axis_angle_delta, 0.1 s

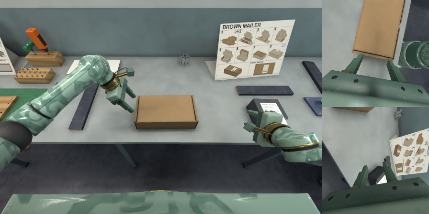R 398 -351 132, 77 -3 -64, 64 -2 77, 42. L 484 125 123, 0 -42 -91, -100 -1 1, 69. Base. Head 0 55. Camera 124 0 605, 57 0 -82, 0 -100 0

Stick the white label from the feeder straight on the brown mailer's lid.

right position: -0.8 -5.5 0.1; rotation: -0.03 -1.00 -0.04 8.7; gripper: 4.0
left position: 0.0 0.0 0.0
